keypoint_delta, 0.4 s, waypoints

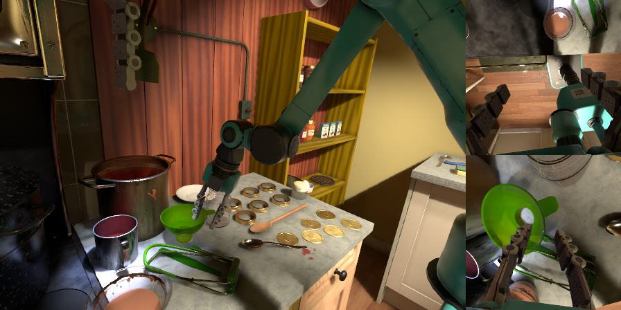R -54 371 604, -29 95 10, 90 30 -31, 42. L -155 19 227, 0 100 0, 63 0 78, 116. Camera 457, 2 30 95, 100 -6 0

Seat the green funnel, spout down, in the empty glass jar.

R497510501500500499500500499 L499500500501499500501499500
